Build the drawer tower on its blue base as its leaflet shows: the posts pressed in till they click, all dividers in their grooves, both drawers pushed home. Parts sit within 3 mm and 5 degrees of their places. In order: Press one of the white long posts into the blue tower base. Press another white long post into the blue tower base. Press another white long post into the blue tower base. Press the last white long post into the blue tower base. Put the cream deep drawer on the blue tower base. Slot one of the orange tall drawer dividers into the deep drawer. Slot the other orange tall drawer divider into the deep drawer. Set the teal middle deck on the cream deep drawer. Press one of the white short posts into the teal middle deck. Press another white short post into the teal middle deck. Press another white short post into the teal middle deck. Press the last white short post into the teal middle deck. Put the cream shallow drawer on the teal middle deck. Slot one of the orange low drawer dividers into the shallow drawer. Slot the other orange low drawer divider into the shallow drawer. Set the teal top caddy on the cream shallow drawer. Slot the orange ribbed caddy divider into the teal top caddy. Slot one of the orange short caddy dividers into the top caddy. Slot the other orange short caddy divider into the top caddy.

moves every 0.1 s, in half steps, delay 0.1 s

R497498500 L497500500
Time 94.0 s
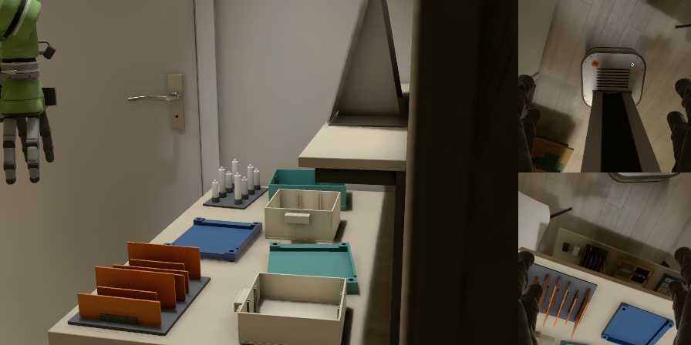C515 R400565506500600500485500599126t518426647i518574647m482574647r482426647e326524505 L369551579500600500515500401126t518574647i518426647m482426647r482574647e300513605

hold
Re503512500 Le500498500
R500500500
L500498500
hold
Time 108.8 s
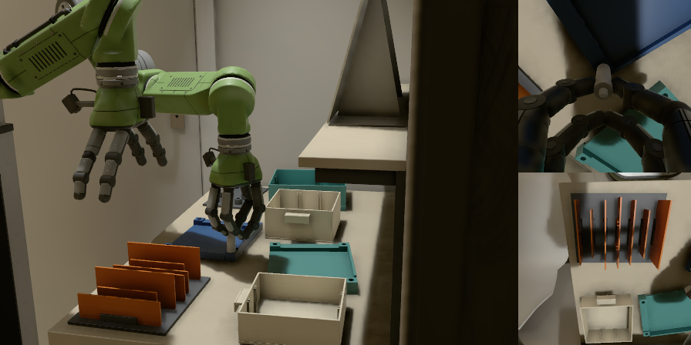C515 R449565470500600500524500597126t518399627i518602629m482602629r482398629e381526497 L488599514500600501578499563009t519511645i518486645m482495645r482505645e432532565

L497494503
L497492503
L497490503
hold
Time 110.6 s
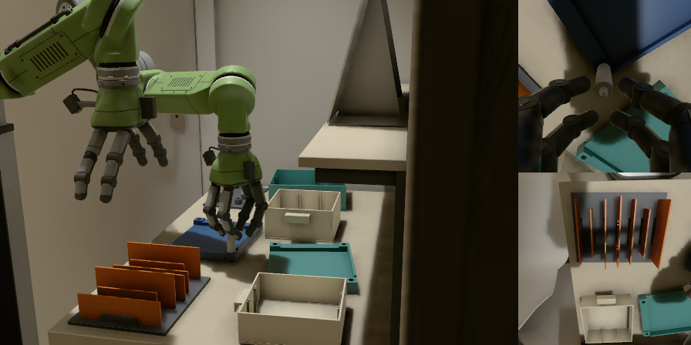C515 R449565470500600500524500597126t518399627i518602629m482602629r482398629e381526497 L488599514500600500578500563030t518522646i518476646m482481646r482518646e431532566

L497496503i500502500
L497486503t500499500i500503500m500498500
L499476501i500502500r500501500
L500466500
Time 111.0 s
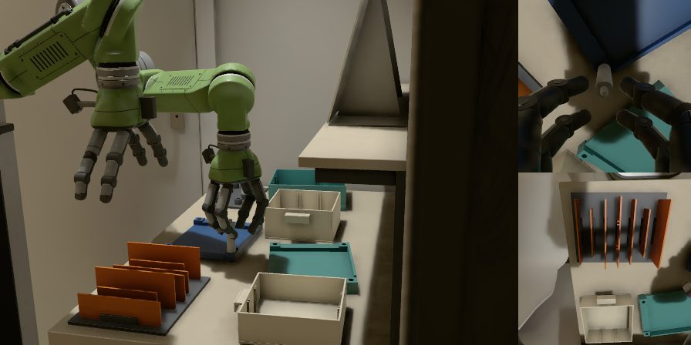C515 R449565470500600500524500597126t518399627i518602629m482602629r482398629e381526497 L488597514501600500578500563027t518521646i518478646m482479646r482521646e431532566

L498462507
L497466532500494500500
L494474562500486500500
L491482589500480500500
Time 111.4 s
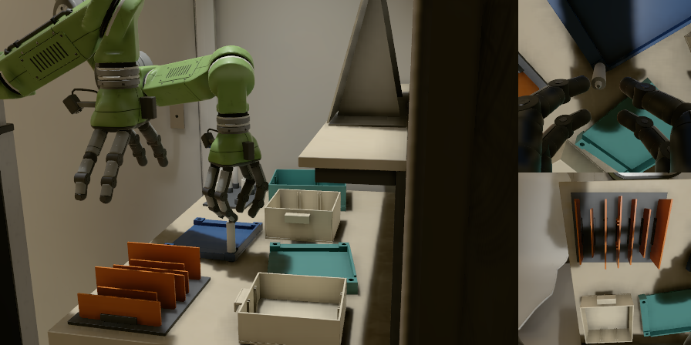C515 R449565469500600500524500597126t518399627i518602629m482602629r482398629e381526497 L488589522501600500574500567026t518521646i518479646m482479646r482521646e428533570

L492488604501478501500
L490492611501476501500
L490494611501474501500
L490496611501474501500
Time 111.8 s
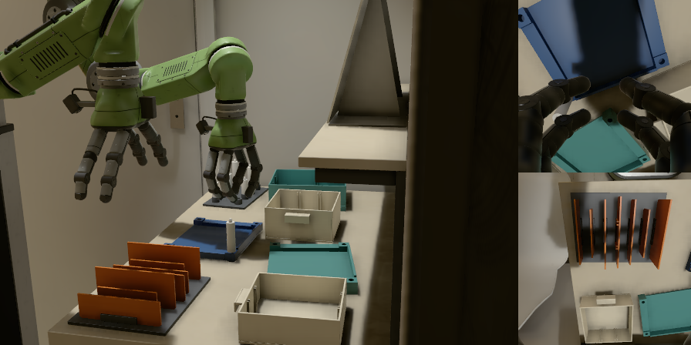C515 R449565470500600500524500597126t518399627i518602629m482602629r482398629e381526497 L486587542501600499562500578026t518521646i518479646m482479646r482521646e420537582

L491498610503476500500
L491498610503476500500
L491498610501476501500
L491500613501474501500
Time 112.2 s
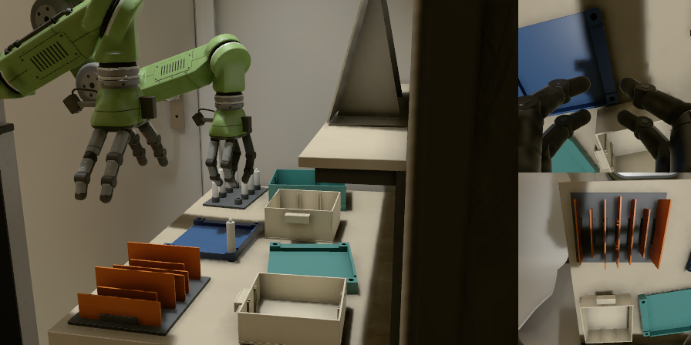C515 R449565470500600500524500597126t518399627i518602629m482602629r482398629e381526497 L484587568500600499546501589026t518521646i518479646m482479646r482521646e412539590

L491500613503474500500
L490500611503476500500
L490500611503476500500
L490502611501476501500
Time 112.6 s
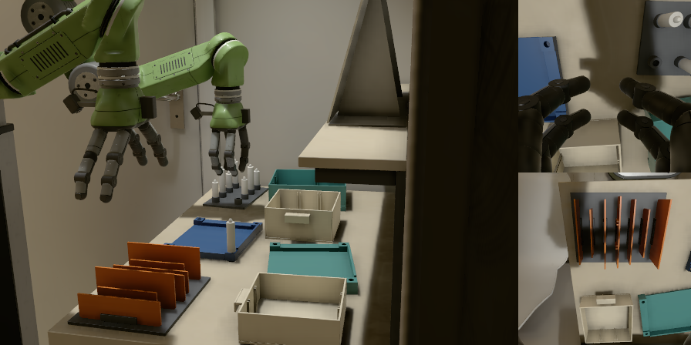C515 R449565470500600500524500597126t518399627i518602629m482602629r482398629e381526497 L483587588500600499531500595026t518521646i518479646m482479646r482521646e407539594

L491504610501476501500
L492504607503476500500
L491506600503476500500
L492508577503482500500
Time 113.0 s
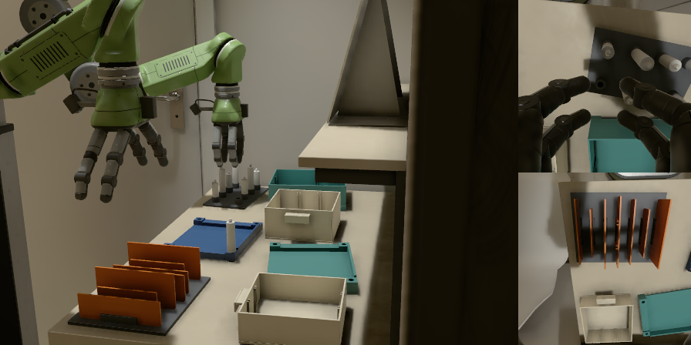C515 R449565470500600500524500597126t518399627i518602629m482602629r482398629e381526497 L481588613500600499512501599026t518521646i518479646m482479646r482521646e406539596

L494508554503488500500
L497506527
hold
hold
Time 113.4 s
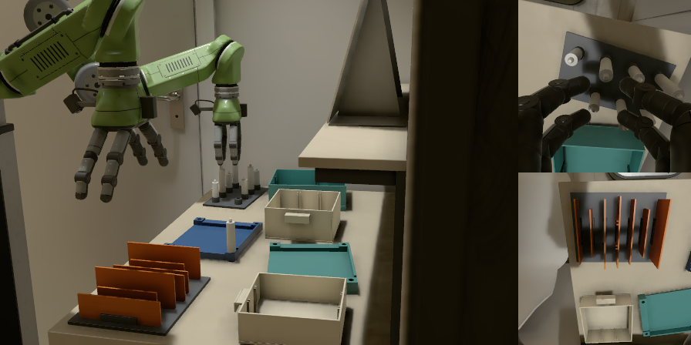C515 R449565470500600500524500597126t518399627i518602629m482602629r482398629e381526497 L480589618500600500509500600026t518521646i518479646m482479646r482521646e407539597

hold
L499514501
L500530503t500498500i500502500m500502500r500498500
L500536503t500496500i500505500m500505500r500495500
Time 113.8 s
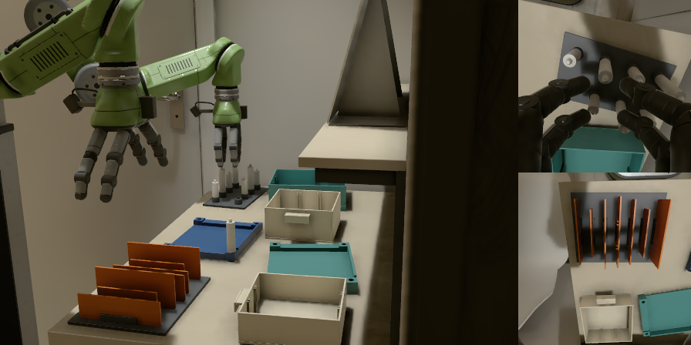C515 R449565470500600500524500597126t518399627i518602629m482602629r482398629e381526497 L481592618500600500509500600026t518521646i518479646m482479646r482521646e407540597

L499536501t500496500
L497526500t500496500i500505500m500505500r500495500
L497514500t500496500i500505500m500505500r500495500
L497506500t500496500i500505500m500505500r500495500
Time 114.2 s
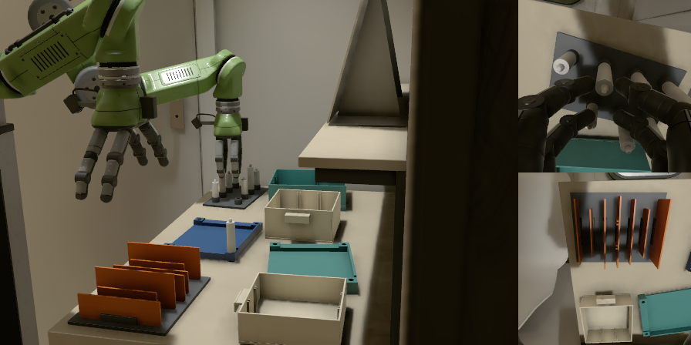C515 R449565470500600500524500597126t518399627i518602629m482602629r482398629e381526497 L481598618500600500509500600014t518515646i518485647m482486647r482514647e407541597

Lt500496500i500502500m500505500r500495500
Lt500501500i500499500m500505500r500495500
Lm500505500r500495500
Lm500505500r500495500
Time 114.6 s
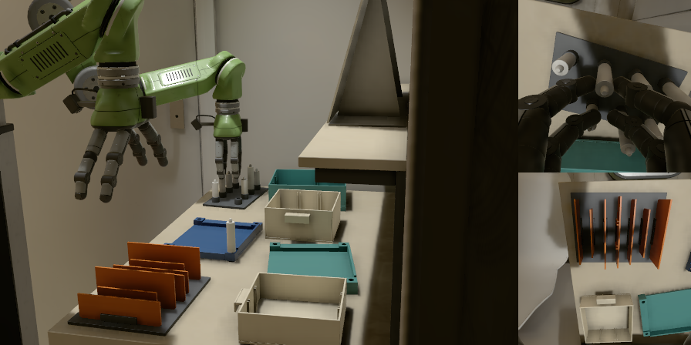C515 R449565470500600500524500597126t518399627i518602629m482602629r482398629e381526497 L481598618500600500509500600015t518515647i518484647m482491647r482509647e407541597

Li500501500m500505500r500495500
Lt500494498i500510497m500508497r500492497
Lt500483492i500525488m500522487r500478487
Lt500474486i500536478m500533476r500467476
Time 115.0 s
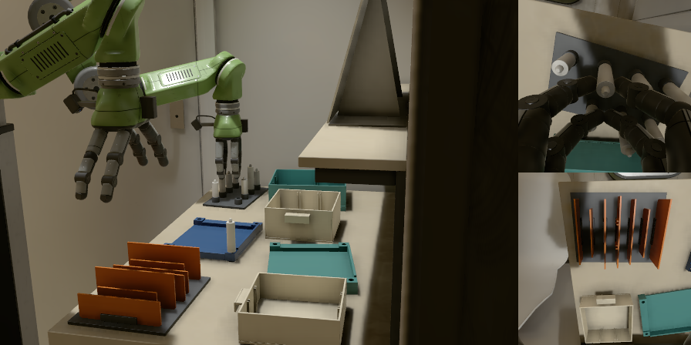C515 R449565470500600500524500597126t518399627i518602629m482602629r482398629e381526497 L481599618500600500509500600011t518514646i518487646m482494646r482505646e407541597

Lt500473485i500537476m500535474r500465474
Lt500474486i500536477m500534475r500466475
L499494501
L497488500i500537477m500534476
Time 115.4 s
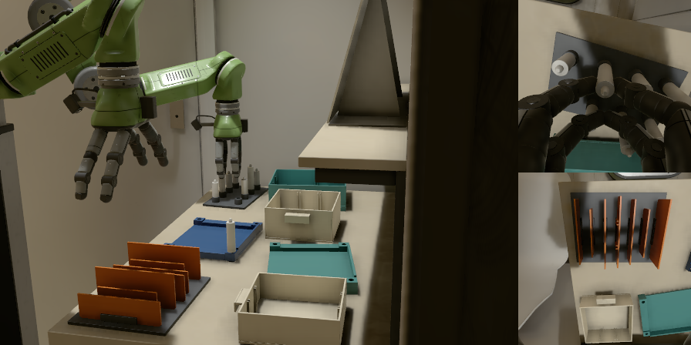C515 R449565470500600500524500597126t518399627i518602629m482602629r482398629e381526497 L481598618500600500509500600009t518512645i518487646m482495645r482505645e407541597

L497480500
L500472500
L500458500
L497446494
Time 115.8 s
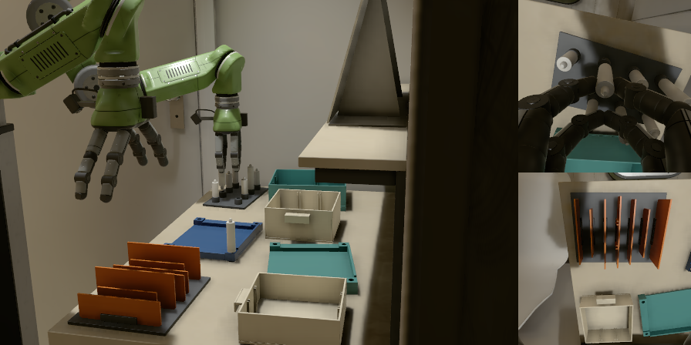C515 R449565470500600500524500597126t518399627i518602629m482602629r482398629e381526497 L481592618500600500509500600009t518512645i518487646m482495645r482505645e407540597

L492442470500496500500
L487446441500490500500
L487466414499486501500
L491486398499484501500
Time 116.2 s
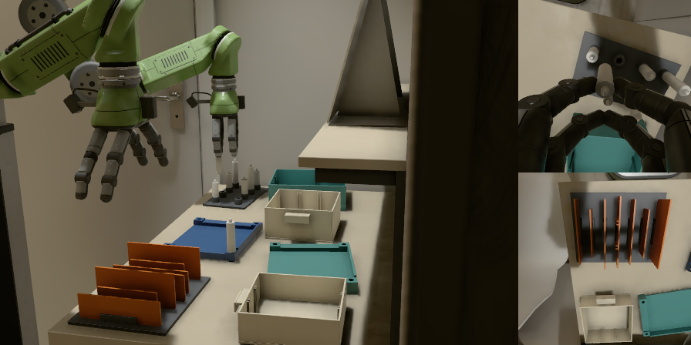C515 R449565470500600500524500597126t518399627i518602629m482602629r482398629e381526497 L479582607500600500503499600009t518512645i518487646m482495645r482505645e405538595

L493500391499482501500
L490508390499482501500
L479510393499484501500
L464510395497484500500
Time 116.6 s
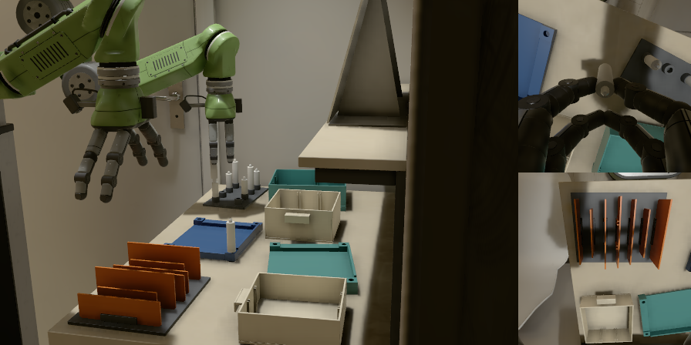C515 R449565470500600500524500597126t518399627i518602629m482602629r482398629e381526497 L476583581500600501489499599009t518512645i518487646m482495645r482505645e403540594

L454512398497484500500
L449514401497482500500
L453516400497482500500
L459518397497482500500
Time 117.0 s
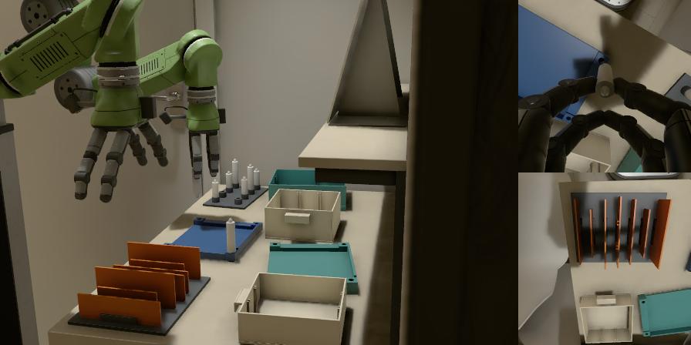C515 R449565470500600500524500597126t518399627i518602629m482602629r482398629e381526497 L467586562500600501478499598009t518512645i518487646m482495645r482505645e400542594

L466518396499484501500
L469520394499484501500
L471522397497484500500
L474524405497484500500
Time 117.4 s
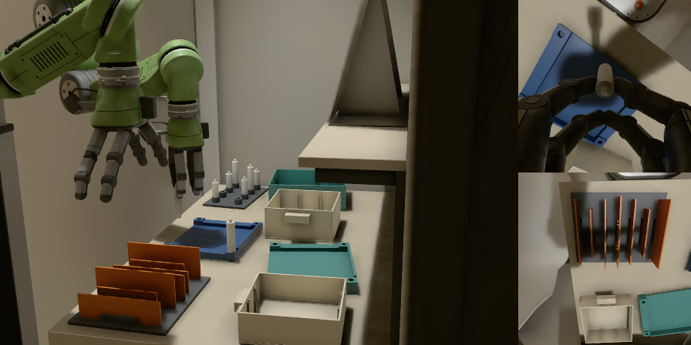C515 R449565470500600500524500597126t518399627i518602629m482602629r482398629e381526497 L460591538500600501465499594009t518512645i518487646m482495645r482505645e405543590

L480520427497488500500
L486516451497492500500
L493510477
hold
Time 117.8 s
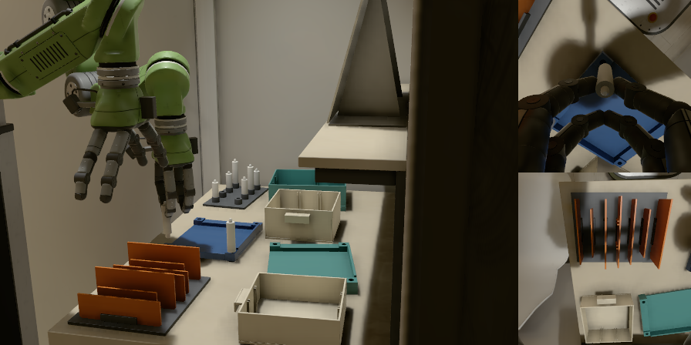C515 R449565469500600500524500597126t518399627i518602629m482602629r482398629e381526497 L458594529500600501461499592009t518512645i518487646m482495645r482505645e408544585

L499500501
hold
L499500501
L500506503499500501500
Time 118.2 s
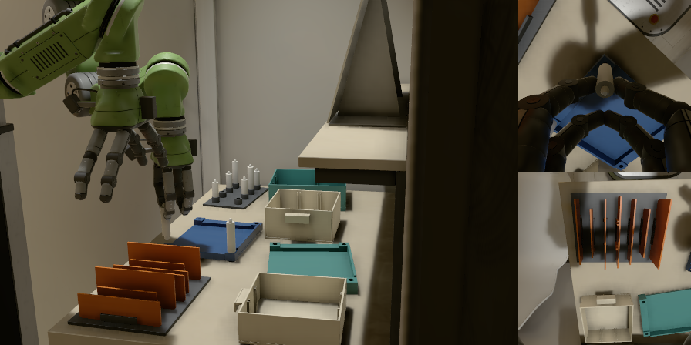C515 R449565470500600500524500597126t518399627i518602629m482602629r482398629e381526497 L458594529500600500461500592009t518512645i518487646m482495645r482505645e407544586

L500514503
L500514503
L499514501
L499514501
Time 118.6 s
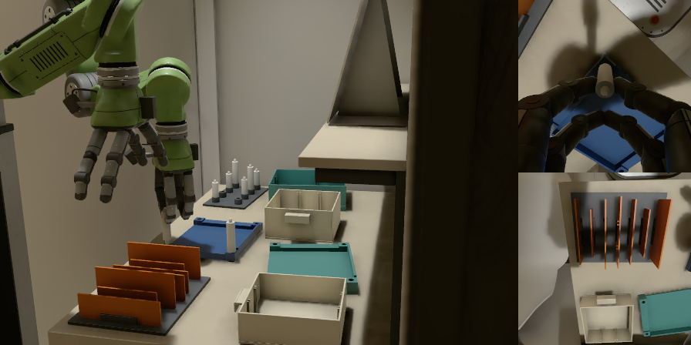C515 R449565470500600500524500597126t518399627i518602629m482602629r482398629e381526497 L458597529499600500461500592009t518512645i518487646m482495645r482505645e407544586

L499514501
L497516503499500499500
L496518504
L494522505
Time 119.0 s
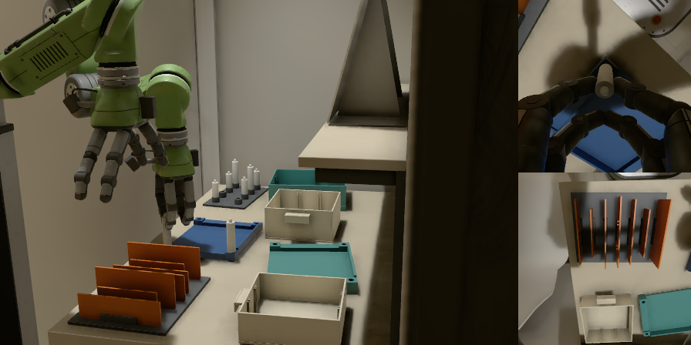C515 R449565470500600500524500597126t518399627i518602629m482602629r482398629e381526497 L458600529500600499461501592009t518512645i518487646m482495645r482505645e407544586

L494528508
L495528507
L494526505
L496516504
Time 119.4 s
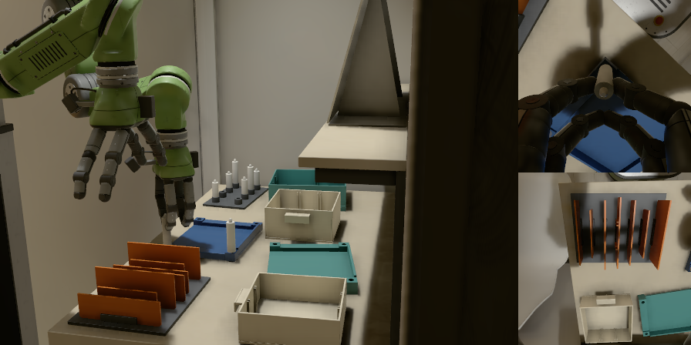C515 R449565470500600500524500597126t518399627i518602629m482602629r482398629e381526497 L458600529500600498461502592008t518512644i518487645m482495645r482505645e407544587

L497506503
L497498503
L499492501
L497488500
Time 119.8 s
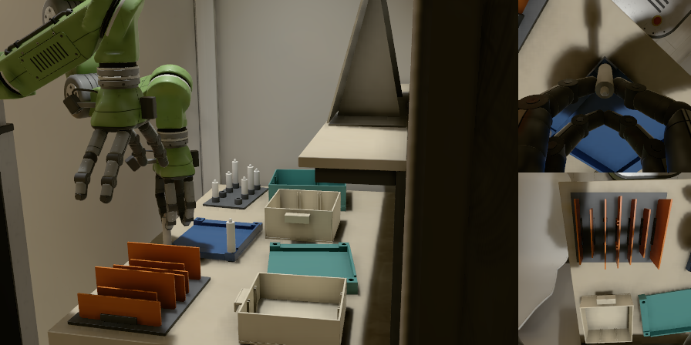C515 R449565470500600500524500597126t518399627i518602629m482602629r482398629e381526497 L458599529499600499461501592009t518512645i518487646m482495645r482505645e407545586

L497488500
L497492503
L499496501
hold
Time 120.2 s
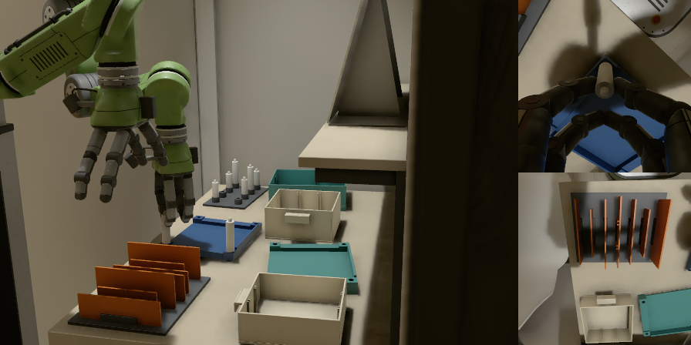C515 R449565470500600500524500597126t518399627i518602629m482602629r482398629e381526497 L458598529500600499461501592009t518512645i518487646m482495645r482505645e407544586

hold
L499502501
L499506501t500480490i500529484m500527483r500473483
Lt500493497i500511496m500510495r500490495
Lt500501500i500500501m500499500r500501500
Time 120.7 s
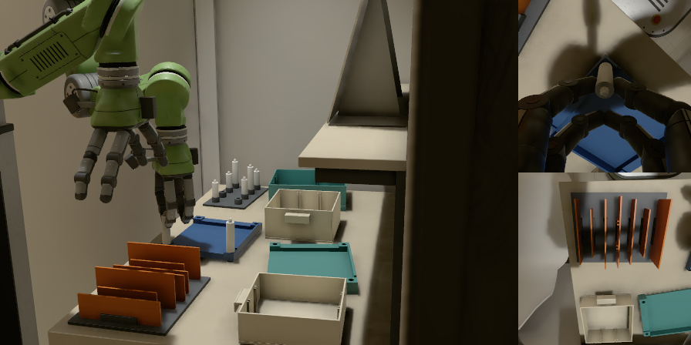C515 R449565470500600500524500597126t518399627i518602629m482602629r482398629e381526497 L458599529500600499461500592010t518513645i518487646m482495645r482505645e407544586

Lt500501500i500499500m500499500r500501500
Lt500501500i500499500m500499500r500501500
L499500501t500501499i500498499m500499499r500501499
Lt500506500i500495499m500493500r500507500
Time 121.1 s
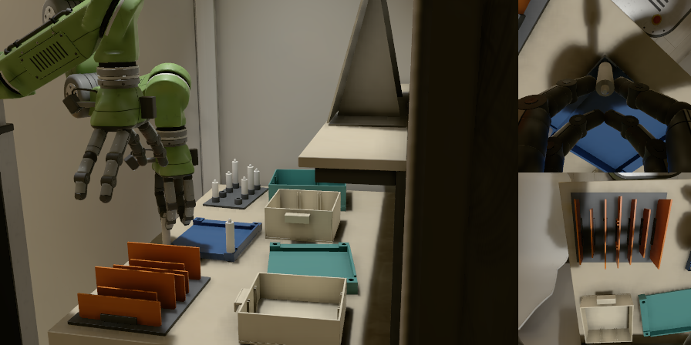C515 R449565470500600500524500597126t518399627i518602629m482602629r482398629e381526497 L458599529500600499461501592015t518515645i518485646m482492646r482507646e407544586

Lt500509501i500493500m500487501r500513501
Lt500507501i500495500m500488501r500512501
Lt500502501i500498501
L499498501t500498500r500504500
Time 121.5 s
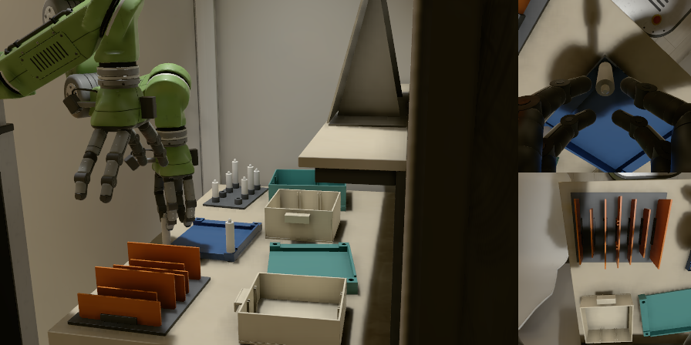C515 R449565470500600500524500597126t518399627i518602629m482602629r482398629e381526497 L458599529500600499461501592028t518523646i518479646m482481646r482519646e407544586

L499488501t500498500m500498500
L499476501
L499466501
L500460506
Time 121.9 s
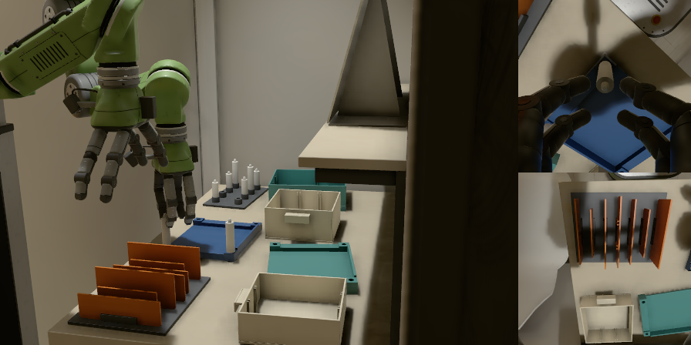C515 R449565470500600500524500597126t518399627i518602629m482602629r482398629e381526497 L458594529500600499461501592026t518521646i518479647m482479646r482521647e407544586

L507458526504496499500
L519460551506492497500
L529468577507488496500
L535478595509484495500
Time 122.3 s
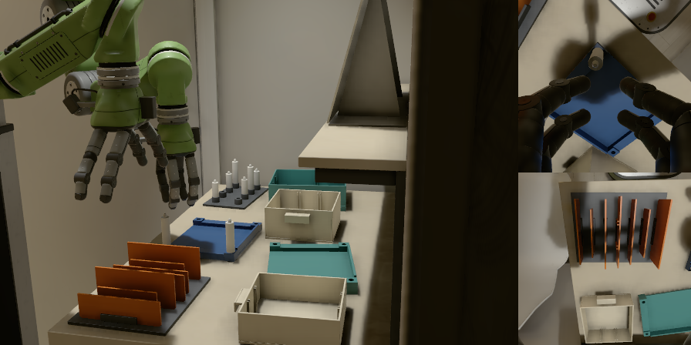C515 R449565470500600500524500597126t518399627i518602629m482602629r482398629e381526497 L461587536501600501457499590026t518521646i518479647m482478647r482521647e406543588

L539486603509482492500
L539492603509482492500
L538494605510484491500
L540496604512484492500
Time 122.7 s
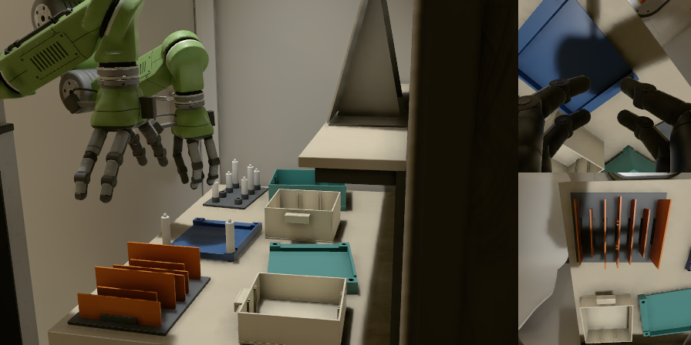C515 R449565470500600500524500597126t518399627i518602629m482602629r482398629e381526497 L469584557506600507446497584026t518521646i518479647m482478647r482521647e402543593

L540496604510484491500
L540500604510482491500
L540502604510482491500
L541500603509484489500e503496500
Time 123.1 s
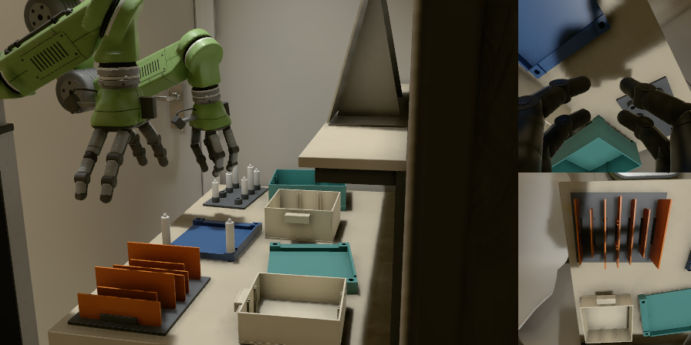C515 R449565470500600500524500597126t518399627i518602629m482602629r482398629e381526497 L479584582511598515435496576026t518521646i518479647m482478647r482521647e401543594

L540502604509484489500
L537504604509484489500
L536504605509484489500
L536504605509484489500
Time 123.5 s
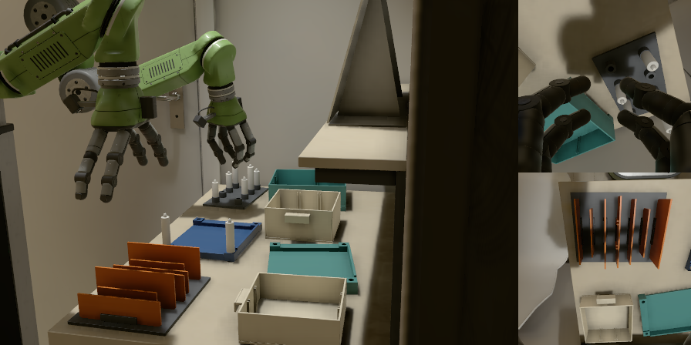C515 R449565470500600500524500597126t518399627i518602629m482602629r482398629e381526497 L487584601515597521427497568026t518521646i518479647m482478647r482521647e403543594

L534508601508484488500
L533510594508484488500
L526510574508488490500
L517510549505492493500
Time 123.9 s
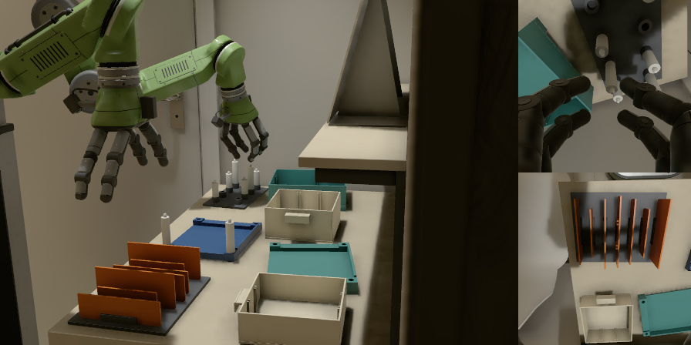C515 R449565470500600500524500597126t518399627i518602629m482602629r482398629e381526497 L494586622519594527420499560026t518521646i518479647m482478647r482521647e408543596

L507506523
L502500509
hold
hold
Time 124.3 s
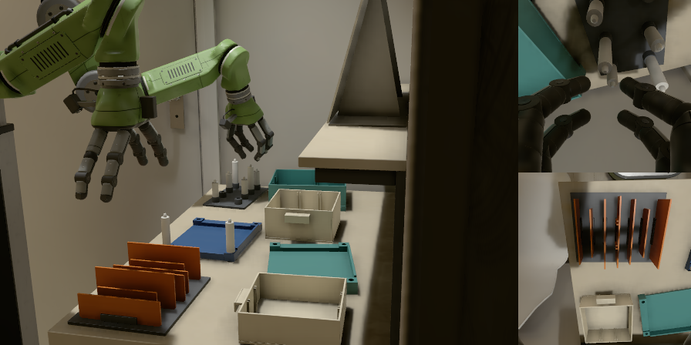C515 R449565470500600500524500597126t518399627i518602629m482602629r482398629e381526497 L496587627520594528418500558026t518521646i518479647m482478647r482521647e409543596

L499514499
L499530501t500498500i500503500m500503500r500497500
L499538501t500496500i500506500m500505500r500495500
L499536501t500496500
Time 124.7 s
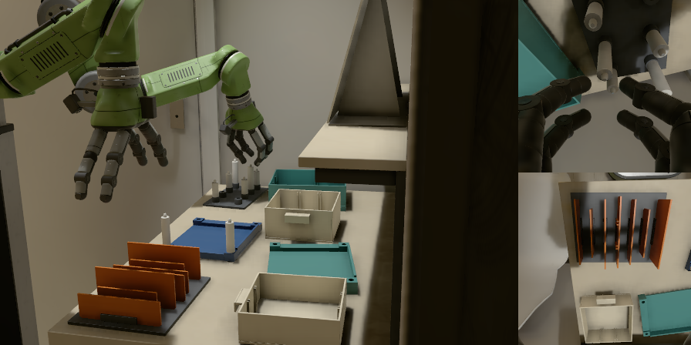C515 R449565470500600500524500597126t518399627i518602629m482602629r482398629e381526497 L496594627520594529418500558020t518518646i518482647m482482647r482518647e408544596

L497526500t500496500i500506500m500505500r500495500
L499514499t500496500i500506500m500505500r500495500
L499506499t500496500i500506499m500505500r500495500
Lt500501500i500501499m500505500r500495500
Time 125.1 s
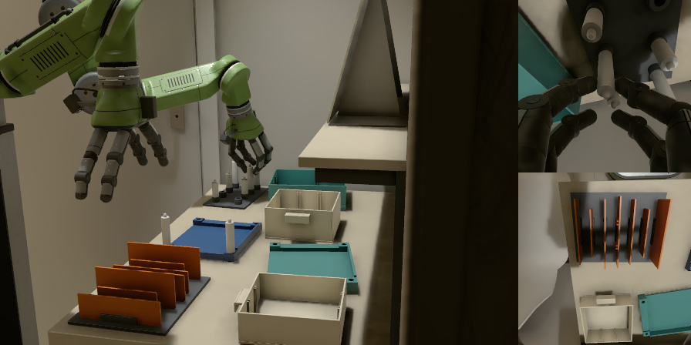C515 R449565470500600500524500597126t518399627i518602629m482602629r482398629e381526497 L496597627520594529418500558013t518515647i518487647m482486647r482513647e408544596

Lt500501500m500505500r500495500
Lm500505500r500495500
Lm500505500r500495500
Lm500505500r500495500
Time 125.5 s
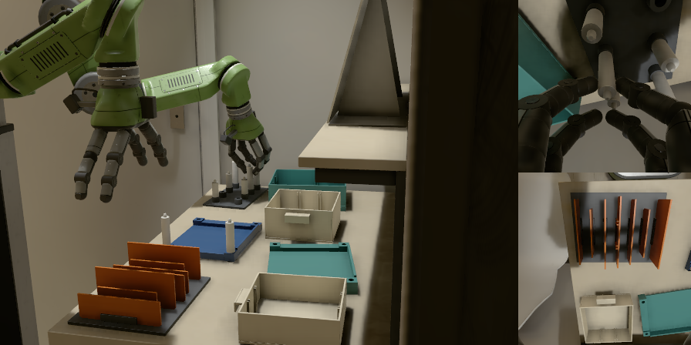C515 R449565470500600500524500597126t518399627i518602629m482602629r482398629e381526497 L496597627520594529418500558014t518517647i518486646m482492647r482507647e407544596

Lt500490496i500513495m500512494r500488494
Lt500484493i500522490m500521488r500479488
Lt500487495i500518492m500516490r500484490
Lt500487495i500519492m500517491r500483491
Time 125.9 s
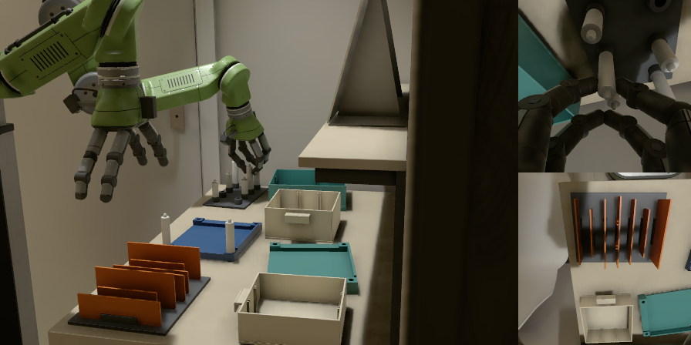C515 R449565470500600500524500597126t518399627i518602629m482602629r482398629e381526497 L496597627520594529418500558010t518514646i518488646m482495645r482505645e407544596

Lt500486494i500519491m500518490r500482490
L497494500i500520490m500519490r500481490
L497488500t500485494i500521490
L499480501i500522490m500520489r500480489
L499472499t500484493i500523489m500521488r500479488
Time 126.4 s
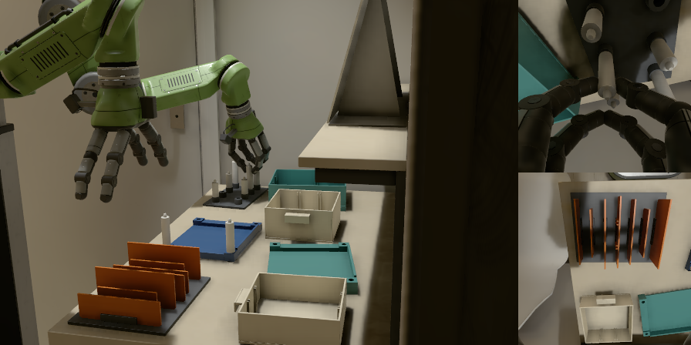C515 R449565470500600500524500597126t518399627i518602629m482602629r482398629e381526497 L496595627520594529418500558010t518514646i518488646m482495645r482505645e407544596

L500460494i500523488
L499450484500502500500t500483492i500524487m500522487r500478487
L501444459500510500500t500482491i500526486m500524485r500476485
L502444431499516501500t500479490i500530484m500528483r500472483
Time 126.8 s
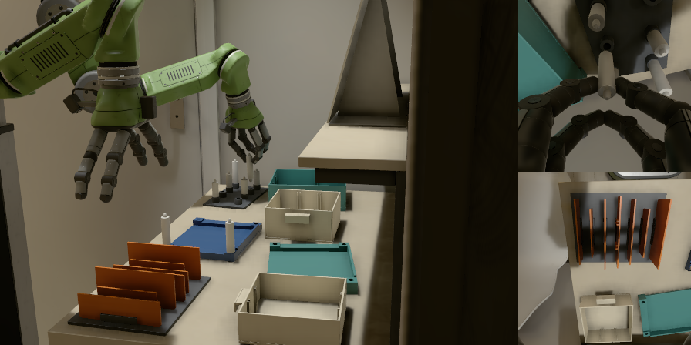C515 R449565470500600500524500597126t518399627i518602629m482602629r482398629e381526497 L496586624521594528419500559009t518514646i518489646m482495645r482505645e408543596

L505460410499518501500t500477488i500533481m500531480r500469480
L504480397499520501500t500474486i500536477m500533476r500466476
L506496393499522501500m500534476
L506506393499524501500
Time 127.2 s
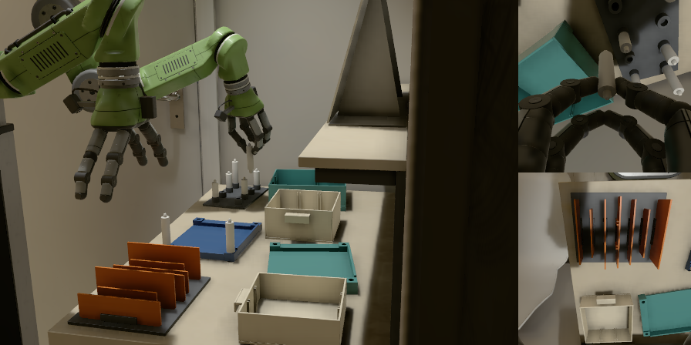C515 R449565470500600500524500597126t518399627i518602629m482602629r482398629e381526497 L498580602525594524430500571009t518514646i518489646m482495645r482505645e409542594

L506514393500524500500
L506520393499524499500
L505524395497522500500
L504528397497522500500
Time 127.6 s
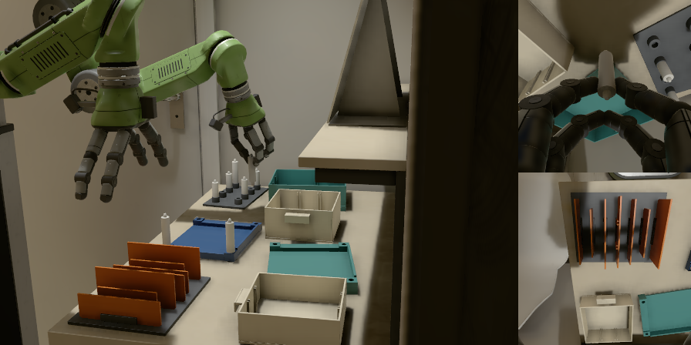C515 R449565470500600500524500597126t518399627i518602629m482602629r482398629e381526497 L499584579528594520442499582009t518514646i518489646m482495645r482505645e411542591

L505532401499522499500
L505534410499520499500
L504530432499516499500
L501524456499510499500
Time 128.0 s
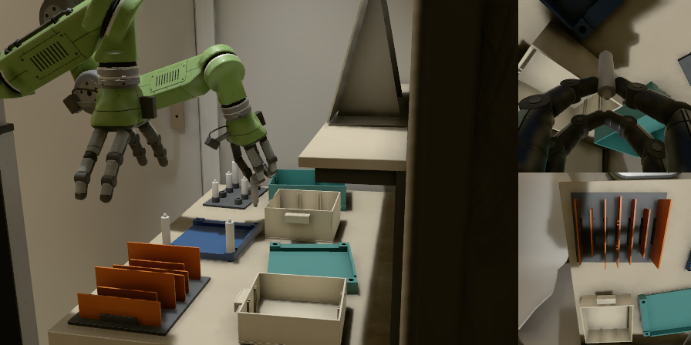C515 R449565470500600500524500597126t518399627i518602629m482602629r482398629e381526497 L501590560531594517454499589009t518514646i518489646m482495645r482505645e414542587

L500514479
L499504493497502500500
hold
hold
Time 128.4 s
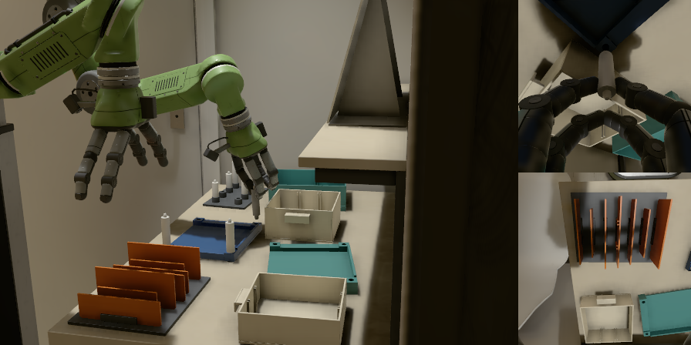C515 R449565470500600500524500597126t518399627i518602629m482602629r482398629e381526497 L501592557531594515456500590009t518514646i518489646m482495645r482505645e415542586

L500506500500500503500
L500514500503500506500
L500514500
L500512500
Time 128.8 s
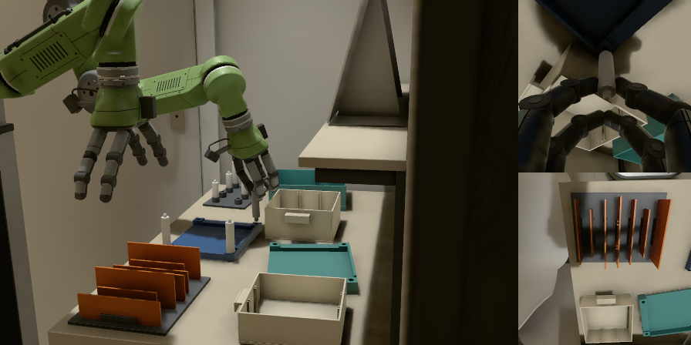C515 R449565470500600500524500597126t518399627i518602629m482602629r482398629e381526497 L501594557529594516456498590009t518514646i518489646m482495645r482505645e416542585

L497514500
L496514501
L497516503
L497518503
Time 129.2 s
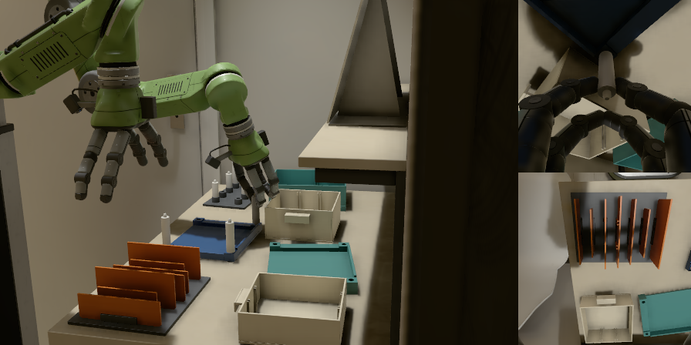C515 R449565470500600500524500597126t518399627i518602629m482602629r482398629e381526497 L501597557529594516456498590008t518513646i518489646m482495645r482505645e416542585

L494524503
L493530504
L493532504
hold
